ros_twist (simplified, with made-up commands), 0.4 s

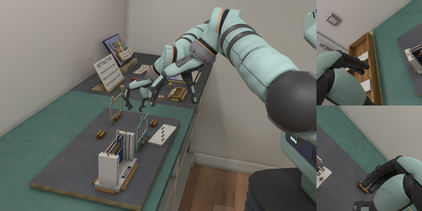R 522 -288 190, 5 -2 -100, 91 -42 5, 24, tips 12 22 104, 18 57 105, 3 58 105. L 461 -15 327, 0 0 -100, -100 0 0, 81, tips 13 10 103, 18 -89 104, 3 -90 105. Base. Camera 624 697 622, -16 -91 -39, -99 15 6

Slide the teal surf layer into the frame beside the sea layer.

right_twist: {linear: {x: -0.065, y: -0.110, z: -0.104}, angular: {x: 0.04, y: 0.08, z: 0.08}}
right_gripper: {position: 0.025}
right_thumb: {thumb_x: 0.000, thumb_y: 0.000, thumb_z: 0.000}
right_index: {index_x: 0.000, index_y: 0.000, index_z: 0.000}
right_middle: {middle_x: 0.000, middle_y: 0.000, middle_z: 0.000}
left_twist: {linear: {x: -0.001, y: 0.000, z: 0.000}, angular: {x: 0.00, y: 0.00, z: 0.00}}
left_gripper: {position: 0.081}
left_thumb: {thumb_x: 0.000, thumb_y: 0.000, thumb_z: 0.000}
left_index: {index_x: 0.000, index_y: 0.000, index_z: 0.000}
left_middle: {middle_x: 0.000, middle_y: 0.000, middle_z: 0.000}
cmd_vel: {linear: {x: 0.000, y: 0.000}, angular: {z: 0.000}}
